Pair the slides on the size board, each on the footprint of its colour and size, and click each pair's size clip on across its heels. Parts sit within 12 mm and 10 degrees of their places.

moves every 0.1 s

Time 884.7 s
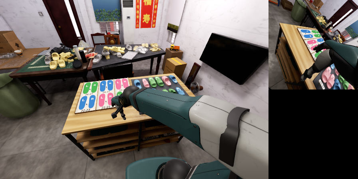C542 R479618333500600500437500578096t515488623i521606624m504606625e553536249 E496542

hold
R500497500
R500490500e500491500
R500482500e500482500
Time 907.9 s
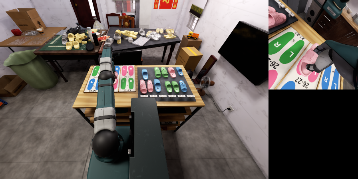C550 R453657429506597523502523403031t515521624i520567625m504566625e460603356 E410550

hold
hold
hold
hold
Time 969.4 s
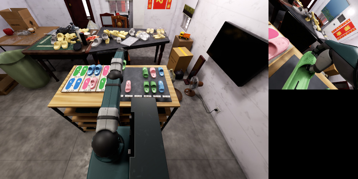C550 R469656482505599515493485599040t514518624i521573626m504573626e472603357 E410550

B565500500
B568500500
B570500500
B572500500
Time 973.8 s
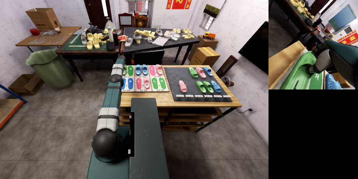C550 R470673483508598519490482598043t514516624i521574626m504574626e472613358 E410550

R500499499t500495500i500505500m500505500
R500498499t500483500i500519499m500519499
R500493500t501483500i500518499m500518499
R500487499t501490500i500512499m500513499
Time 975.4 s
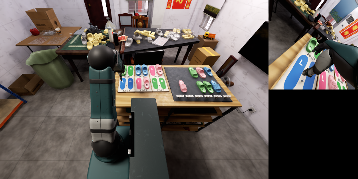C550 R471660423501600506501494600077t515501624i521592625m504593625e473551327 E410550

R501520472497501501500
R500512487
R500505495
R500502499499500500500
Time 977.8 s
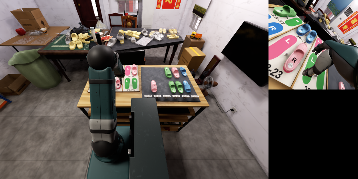C550 R471665417500600504502496600077t515501624i521592625m504593625e469550325 E410550

B426500500
B426500500
B425500500
B425500500
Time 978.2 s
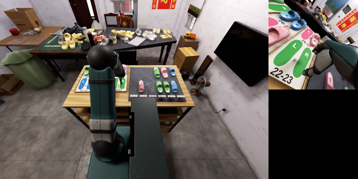C550 R471665417500600504502496600077t515501624i521592625m504593625e469550325 E410550

B426500500
B428500500
B429500500
B431500500
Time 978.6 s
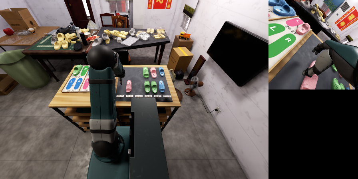C550 R471665417500600504502496600077t515501624i521592625m504593625e469550325 E410550

B434500500
B437500500
B441500500
B445500500
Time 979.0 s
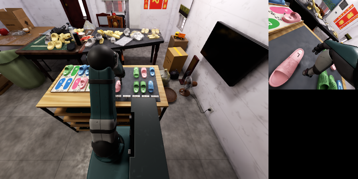C550 R471665417500600504502496600077t515501624i521592625m504593625e470550325 E410550

B449500500
B453500500
B458500500
B464500501
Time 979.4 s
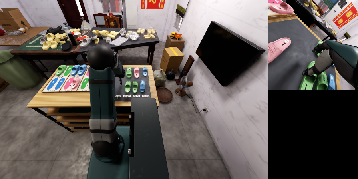C550 R471665417500600504502496600077t515501624i521592625m504593625e470550325 E410550

B469500501
B475500500
B481500500
B487500500
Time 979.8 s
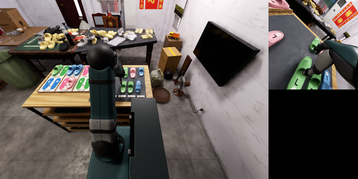C550 R471665417500600504502496600077t515501624i521592625m504593625e472550325 E410550

B492500500
hold
hold
hold
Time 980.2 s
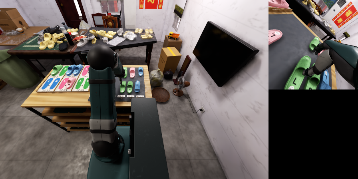C550 R471665417500600504502496600077t515501624i521592625m504593625e473550325 E410550

R501503500t500503500i500499500m500499500
R502507501t500507500i500496500m500498500
R502513501t500503500i500498500m500499500
R503517501t500507500i500495500m500497500
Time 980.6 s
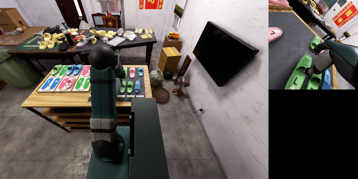C550 R472669417501600504502496600070t515505624i521590625m504592625e473551327 E410550

R502520501t500502500i500498500m500499500
R501520500500500500500t500507500i500496500m500497500
R500517500t500498500i500501500
R500511499i500501500m500498500
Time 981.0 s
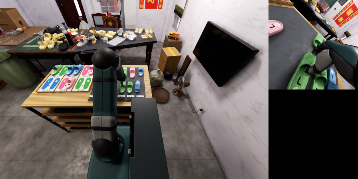C550 R472677418501600503502497600064t515509624i521587625m504589625e473556332 E410550

R500505500i500501500
hold
R500500500
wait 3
R500501500t500513500i500488500m500488500
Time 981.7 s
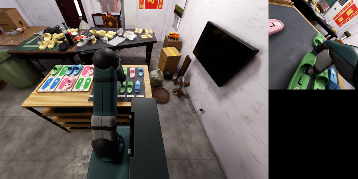C550 R472678418501600504502496600066t515506624i521587625m504588625e473556333 E410550

hold
Rt500512500i500488500m500488500
Rt500510500i500488500m500488500
Rt500509500i500489500m500489500
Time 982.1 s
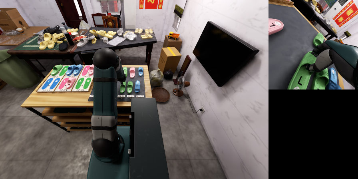C550 R472678418501600504502496600037t515520625i521572626m504572626e473556333 E410550

Rt500501500i500499500m500495500
R500498499t500501499i500499499m500501499
R500494500t500506498i500496498m500500498
R499484501t500511498i500493499m500498499
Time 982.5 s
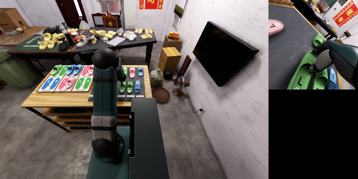C550 R472676418501600504502496600034t515522624i521571625m504572625e473556332 E410550

R497474503i500493499m500497499
R489469511501499501500t501509499i499492499m500496500
R480468521501498501500i499491498m500494499
R474475526502498502500
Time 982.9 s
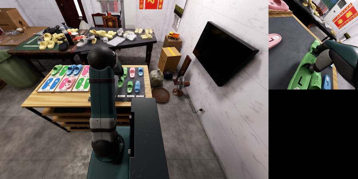C550 R466663424499600505500495600032t515523624i521570625m504570625e472552328 E410550

R473484525502498502500t501509499
R480492517501498502500
R488497510501499501500
hold
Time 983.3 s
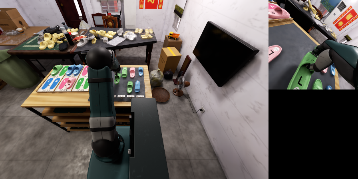C550 R459660430497600506498494600032t516523624i521570625m504570625e469554330 E410550

hold
hold
hold
B505500500
R500500500 B513500500
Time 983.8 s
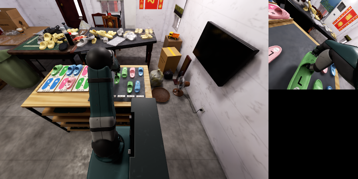C550 R459660430497600507498493600032t516523624i521570625m504570625e468554330 E410550

B524500500
B534500500
R499500500 B542500499
B550500499
